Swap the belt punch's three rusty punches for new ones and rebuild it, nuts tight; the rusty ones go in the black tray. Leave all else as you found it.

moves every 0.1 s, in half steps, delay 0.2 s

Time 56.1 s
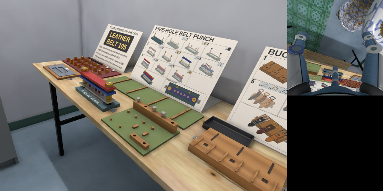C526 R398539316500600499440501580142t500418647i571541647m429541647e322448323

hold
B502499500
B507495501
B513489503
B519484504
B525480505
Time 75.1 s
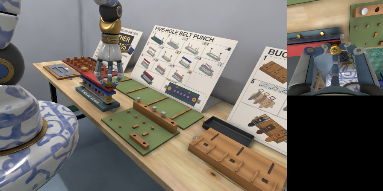C526 R471568411500600500509500400026t500479647i518510648m481511648e440452357

R500500500500492500500e506500494
R501498498500450500500t500520489i474486483
R501498498500406500500
R500498500500388500500m527486482
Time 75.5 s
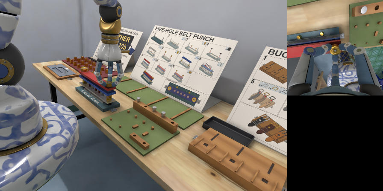C526 R471568411500600500510500400023t500481646i517510646m483510647e441452357

R501498498500384500500
R501498498502382501500
R501498498502382501500
R501498498500384500500
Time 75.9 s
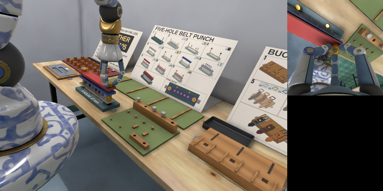C526 R471568411500600500578500437023t500481646i516510646m482509647e442452356

R501498498501384498500
R501498498501384498500i476485484m527487483
R501498498500384500500e518502492
R500498500500382500500
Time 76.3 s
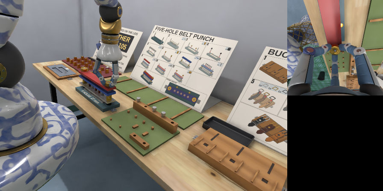C526 R471568411500600500597500522023t500481646i516510646m482509646e444452355

R502498501500384500500
R502498501500384500500
R502498501500384500500
R500498500500384500500
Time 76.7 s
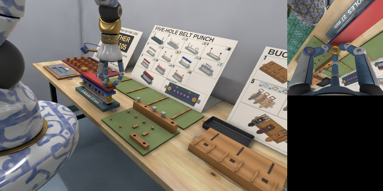C526 R471568411500600500543500590023t500481646i517510646m483510646e447453353

R500498500500382500500
R502498501502382501500e524506485
R500498500502384501500
R500498500500384500500
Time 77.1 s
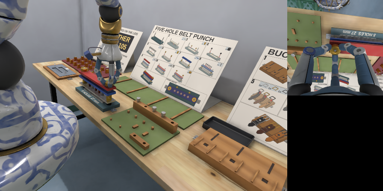C526 R471568411500600499456501590023t500481646i517510646m483510646e450454351

R500498500500384500500
R500498500502384501500e537514479
R498498499502382501500
R498498499500384500500
